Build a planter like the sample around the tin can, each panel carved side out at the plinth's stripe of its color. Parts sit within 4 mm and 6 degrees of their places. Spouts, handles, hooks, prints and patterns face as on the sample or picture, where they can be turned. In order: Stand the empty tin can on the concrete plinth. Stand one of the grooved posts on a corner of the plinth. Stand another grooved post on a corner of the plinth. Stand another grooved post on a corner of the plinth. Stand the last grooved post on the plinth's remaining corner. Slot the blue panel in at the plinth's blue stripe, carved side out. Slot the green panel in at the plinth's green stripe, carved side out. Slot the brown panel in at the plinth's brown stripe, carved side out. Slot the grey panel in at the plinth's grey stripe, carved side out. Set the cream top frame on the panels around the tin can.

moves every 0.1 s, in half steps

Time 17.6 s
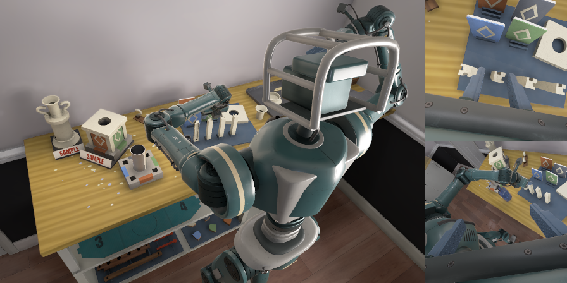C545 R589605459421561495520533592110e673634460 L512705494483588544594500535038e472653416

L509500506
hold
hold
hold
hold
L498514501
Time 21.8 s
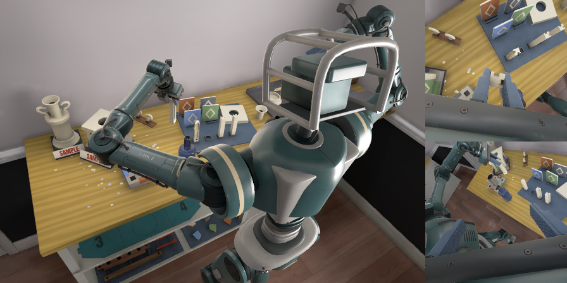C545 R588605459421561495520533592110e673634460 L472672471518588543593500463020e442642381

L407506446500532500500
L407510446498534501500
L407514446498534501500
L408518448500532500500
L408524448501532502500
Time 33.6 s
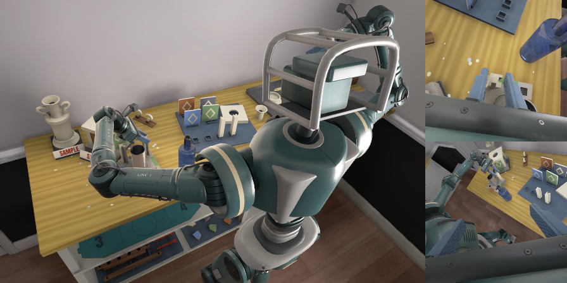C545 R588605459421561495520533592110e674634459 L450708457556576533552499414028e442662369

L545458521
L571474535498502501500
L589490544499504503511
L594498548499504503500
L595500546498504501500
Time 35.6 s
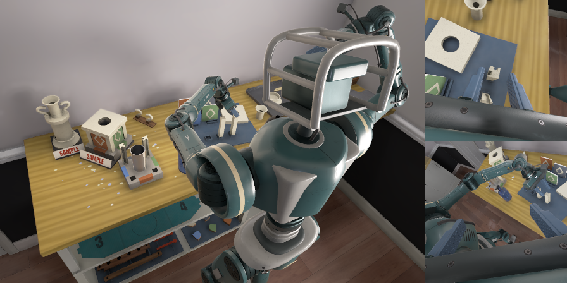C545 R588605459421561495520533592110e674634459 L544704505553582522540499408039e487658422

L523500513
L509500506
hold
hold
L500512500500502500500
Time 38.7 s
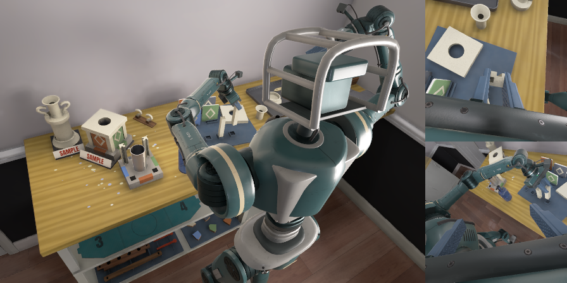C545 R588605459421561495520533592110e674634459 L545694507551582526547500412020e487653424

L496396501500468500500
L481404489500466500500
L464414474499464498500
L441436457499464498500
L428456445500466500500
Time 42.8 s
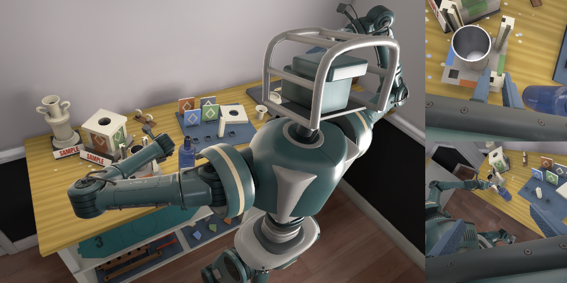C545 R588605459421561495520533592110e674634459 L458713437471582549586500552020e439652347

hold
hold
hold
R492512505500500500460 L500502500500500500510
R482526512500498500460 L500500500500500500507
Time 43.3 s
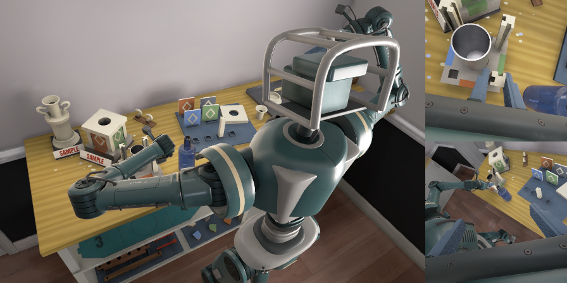C545 R587607460421561495520533592105e674634459 L458714437470582549586500552028e439652347

R467544522502496499460 L500490500
R455560530505494497460 L500476500
R448572534507488496460 L494462502
R443580537508484495460 L481452503501498502500
R443584540508484495465 L451458509502496503500
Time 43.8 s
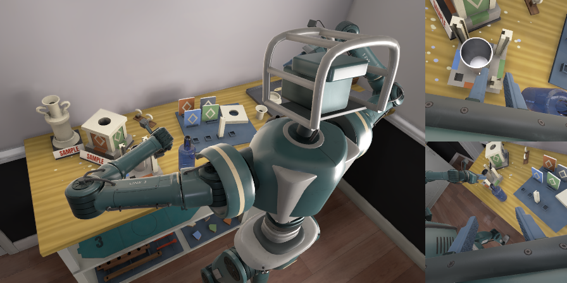C545 R574625469424565490511527595060e673637461 L455705437469581549585500552027e438649345

R442582538508484495500 L423470515505494504540
R442582538511484495500 L410482516507494503540
R442582538511484495500 L410488516507494503540
R442582538511486495500 L419490515506494506534e499486491
R443582540511486495500 L429492513505496504500e499490496
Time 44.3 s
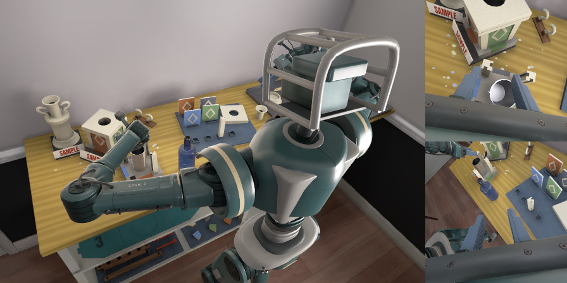C545 R557648480429569485497518598039e662644471 L432700442464578552582500557058e438646341

R444582539509484496500 L449494510504498502500
R443582537509484496500 L467498505
R443584537509486496500 L485498503
R446584538512486497500
R448586537512486497500
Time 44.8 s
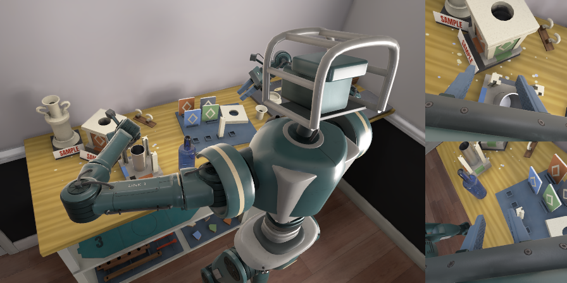C545 R543669489434573482484510598039e647655478 L425700443463577552582500558070e438646341

R451588535511486498500
R454592532511484498500
R458594530511486498500
R466588525509490499500
R475580516506492498500
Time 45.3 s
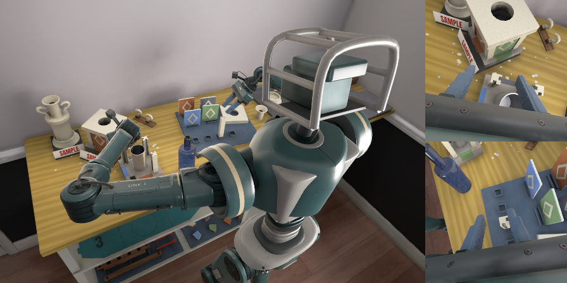C545 R530696498438576480470501596039e633665480 L425700443463577552582500558070e438646341

R487562509504496499500
R493542504
R498520501
hold
hold
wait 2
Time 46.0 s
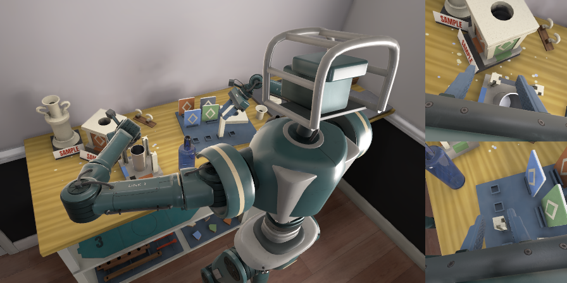C545 R528704499439576480470500595039e631668479 L425700443463577552582500558070e438646341

R501510502
R502522503
R501530502
R500532500
R500528500
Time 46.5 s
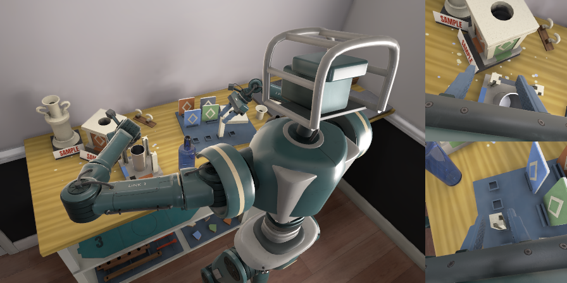C545 R529710500439576480470500595039e631671479 L425700443463577552582500558070e438646341

R500522500
hold
R499504498
R500500500
R500500500500502500478
hold
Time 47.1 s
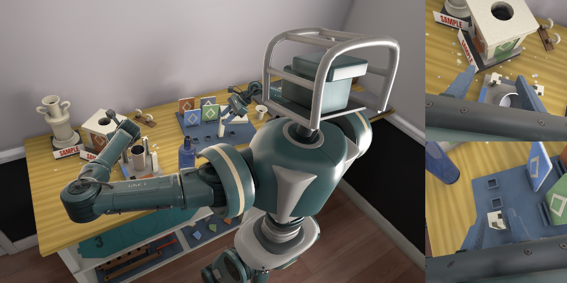C545 R529713500439577481470500595038e631672478 L425700443463577552582500558070e438646341

hold
hold
hold
hold
R500500500500500500495
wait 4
R500486500500500500490
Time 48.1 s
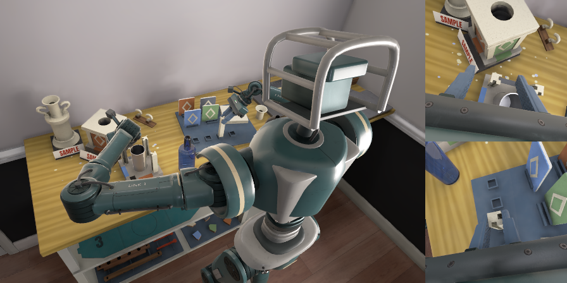C545 R529713500438576481471500596020e631672478 L425700443463577552582500558070e438646341

R500472500
R500452500
R500440500
R499428503
R501428502e502466513
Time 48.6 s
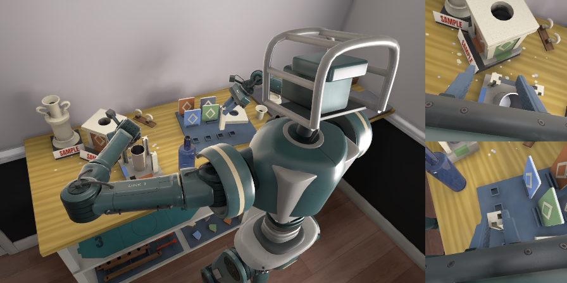C545 R529697500439577481471500596020e631667480 L425700443463577552582500558070e438646341

R500442500
R499462498
R499482498
R498494501
hold
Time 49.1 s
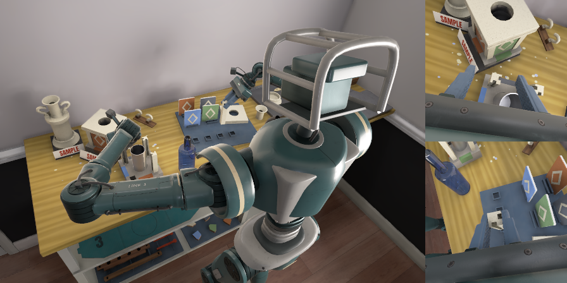C545 R529690500439577481470500596020e631662482 L425700443463577553582500558070e438646341

hold
B500500501
B501500508
B502499520
B504498535
B506498548
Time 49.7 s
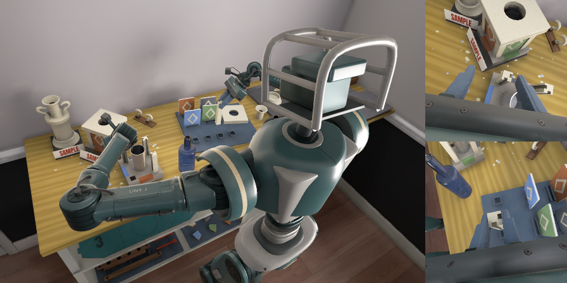C545 R521690498440576477465500594020e624662486 L421700435460577550578500562070e440646334

B508498558
B509497566
R500500500 B509497570
R502500499501500502500 B509497572
B509497570
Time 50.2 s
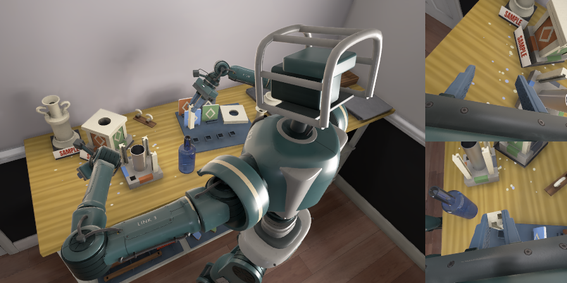C545 R489690486447576463442500582020e592662500 L409700400449577539560500580070e452646307

B508497565
L500500500 B507498556
B506498545
B504499533
B502499520
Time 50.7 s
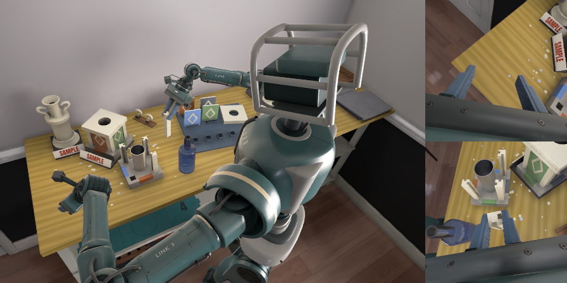C545 R467690471455576453427499569020e565662506 L405700371442577528543500590070e466646288

hold
R501498502
hold
hold
hold
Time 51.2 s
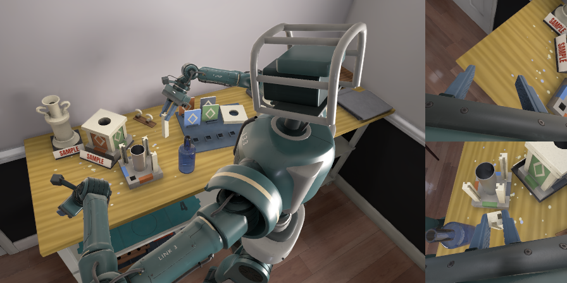C545 R466690471456576453427499568020e564662506 L405700369442577527542500591070e467646288

R498486497
R495472492500502500500
R484460472500504500500
R471454452500508500500
R459458434500512500500
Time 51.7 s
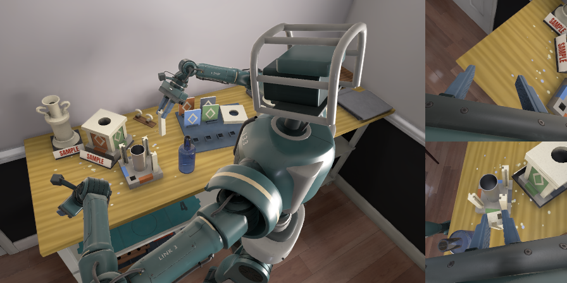C545 R462682465454576454429499570020e559660505 L405700369442577527542500591070e467646288

R451466422500514500500
R449474416500514500500
R448480414498514501500
R447488413498514501500
R448496414500514500500
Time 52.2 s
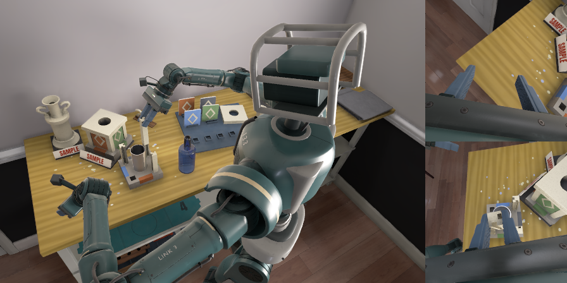C545 R450676444449576460438500578020e541656496 L405700369442577527542500591070e467646288

R449514416500516500500
R454534423499514503500
R467562443499512503500
R480582465500510500500
R492584484
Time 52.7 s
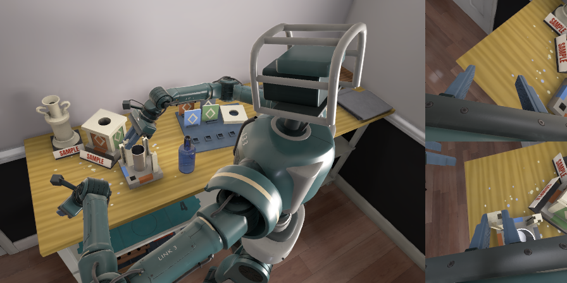C545 R438688424444576467449500586020e529661484 L405700369442577527542500591070e467646288

R499576496
R503558501
R502538503
R501518502
hold
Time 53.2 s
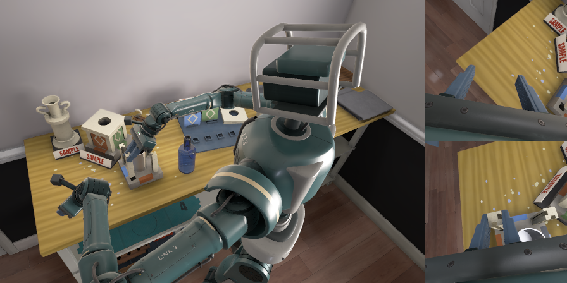C545 R437702423444576467450500586020e531667483 L405700369442577527542500591070e467646288

R500500500
hold
R500500500
R502508499
R503518501
R503524501
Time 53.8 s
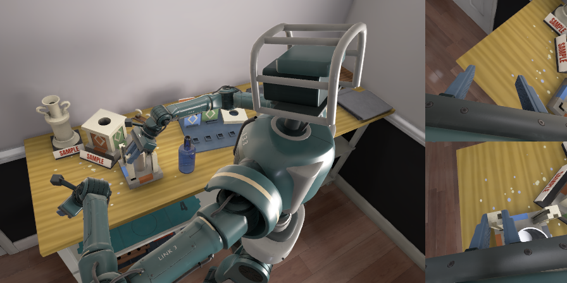C545 R438704423444576468450500586020e531668483 L405700369442577527542500591070e467646287

R503524501501500497500
R503524501
R500524500500500500500
R500524500
R500520500
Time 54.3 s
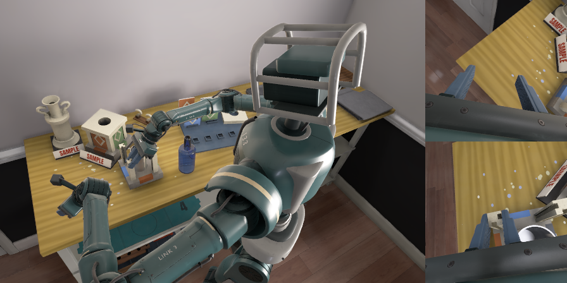C545 R438711424445577468450500586020e532671482 L405700369442577527542500591070e467646287

R500512500
hold
hold
R500502500500500500510
R500502500500500500507
hold
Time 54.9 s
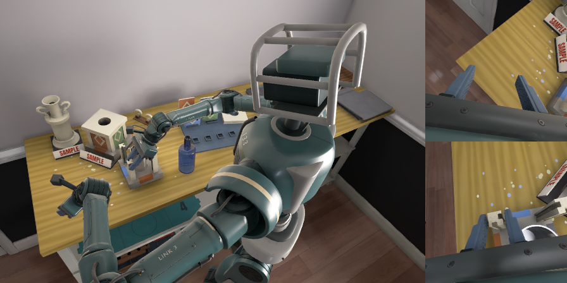C545 R438712424445577468450500586027e532672481 L405700369442577527542500591070e467646287

hold
R500492500
R500478500
R504464507
R512456521
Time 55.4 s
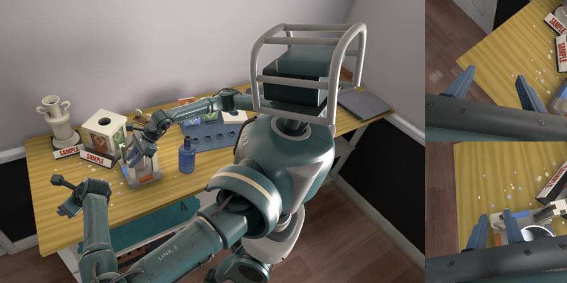C545 R438708424445577468450500586027e532670483 L405700369442577527542500591070e467646287

R526462543501502497500
R543480570502502496500
R554496586502504496496
R557504590503506493500
R557508590504506492500
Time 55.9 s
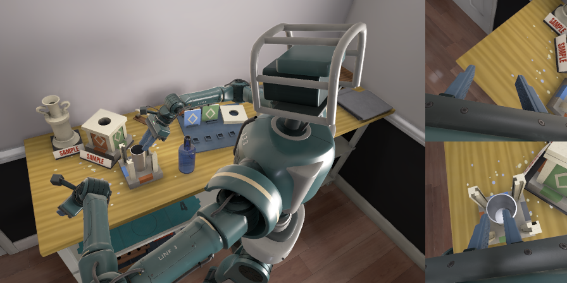C545 R450703443446579471453500588023e545667496 L405700369442577527542500591070e467646287

R555508591504506492500
R555508591503506493500
R555508591503506493500
R555508588503504493500
R555506588503504493500e565476526
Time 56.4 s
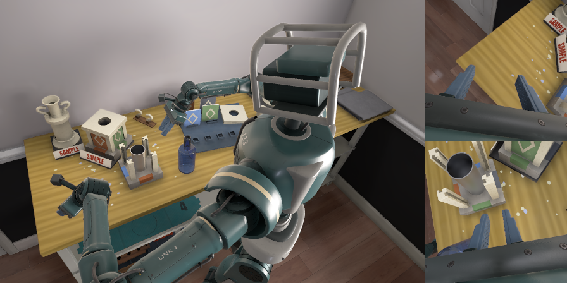C545 R464705465449583476457500590023e564664506 L405700369442577527542500591070e467646287

R557506590503506493500
R555506591503506493500
R557508590503506491500
R557508590503506491500
R557508590503506493500
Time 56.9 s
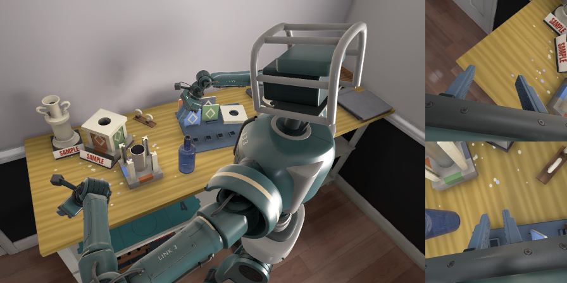C545 R480707490454587481462500592023e581658510 L405700369442577527542500591070e467646288

R556508592503506493500
R554506586503506493500
R548506576501504494500
R538504561502502496500
R527504545
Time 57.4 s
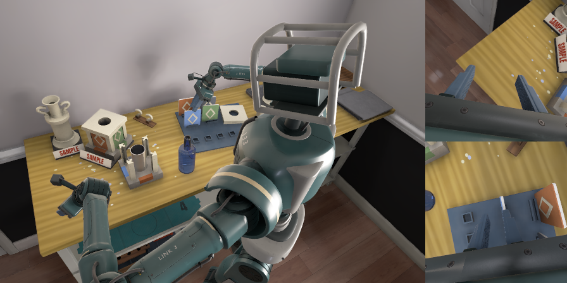C545 R495708514458589485466500594023e592655511 L405700369442577527542500591070e467646288

R516502525
hold
hold
hold
R496512501
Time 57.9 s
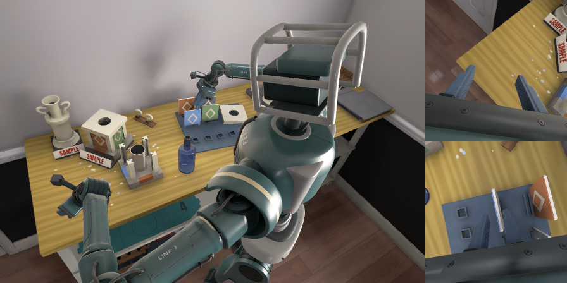C545 R497709518458590485466500594023e594654511 L405700369442577527542500591070e467646288

R491522501500502500500
R493530500
R497532499
R500528500
R501522502
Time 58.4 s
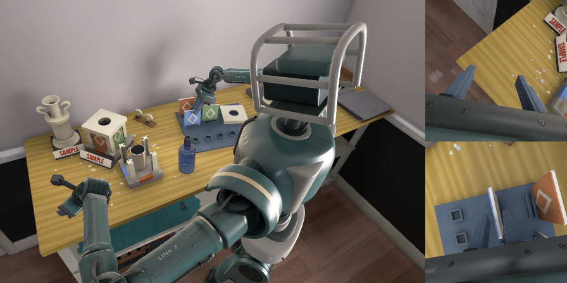C545 R496716518458590486467500595023e592657510 L405700369442577527542500591070e467646288

R500512500
hold
hold
R500500500500500500483
hold
hold
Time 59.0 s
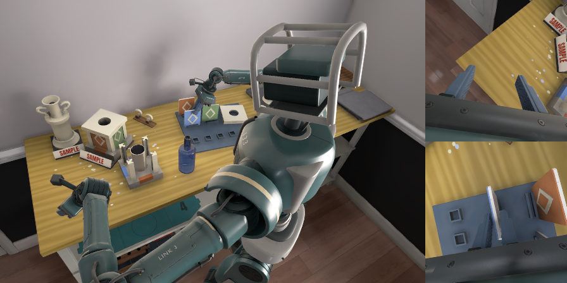C545 R496718518458590486467500595010e592658510 L405700369442577527542500591070e467646288

hold
hold
hold
R500486500
R499472498
R496456498
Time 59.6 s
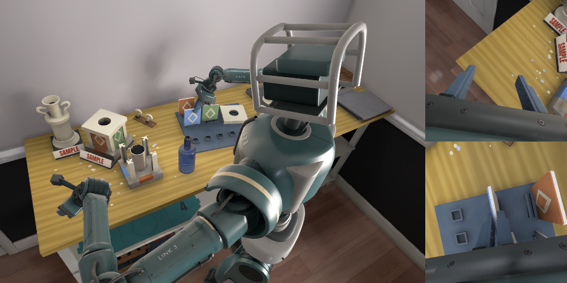C545 R496716518458590486467500595006e592657510 L405700369442577527542500591070e467646288

R492446491500504500500
R478434474500514500500
R467430457500522500500
R457434445500528500500e467484505
R451444436498534501500e454488504
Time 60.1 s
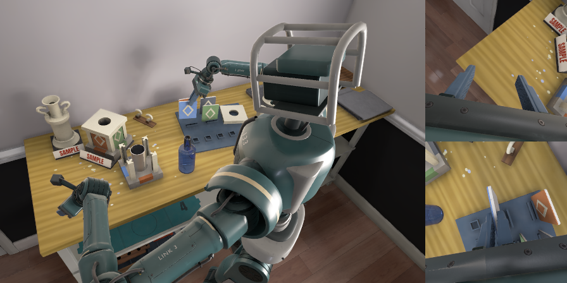C545 R489698509456590492482500598006e588653511 L405700369442577527542500591070e467646288

R448452431498536501500e441492501
R447458430500536500500
R446462428500536500500
R444466426498536501500
R444470426498536501500
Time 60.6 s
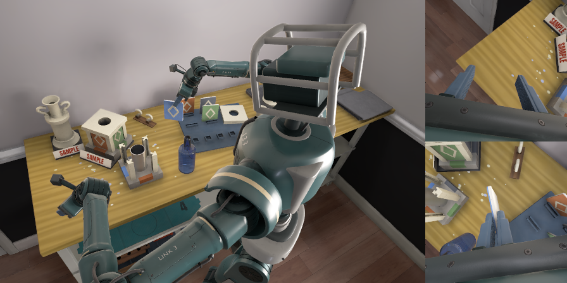C545 R474686489456590507516500599006e568651510 L405700369442577527542500591070e467646287

R444470426500536500500
R446470425500536500500
R445472424500536500500
R446472425500536500500
R446472425500536500500
